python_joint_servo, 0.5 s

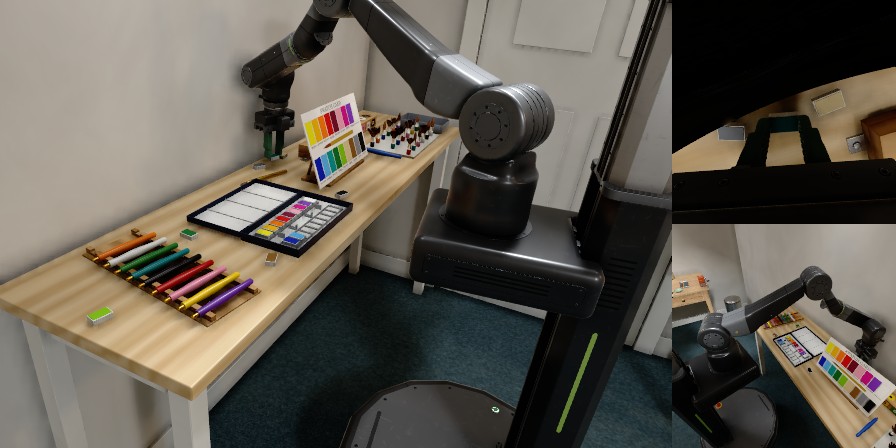R joints 28 73 45 0 59 -4, 653 -387 31, 5 -2 -100, -40 -92 0, 31. Torso joints 480. Base. Camera 98 857 497, 24 -86 -45, -95 -31 7
arm.servo_j([0.486, 1.281, 0.783, -0.001, 1.024, -0.078])
arm.gripper.move(0.031)
torso.move(0.480)
base.move(0.000, 0.000, 0.000)

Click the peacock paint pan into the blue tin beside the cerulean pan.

arm.servo_j([0.363, 1.093, 1.075, -0.021, 0.923, 0.353])
arm.gripper.move(0.001)
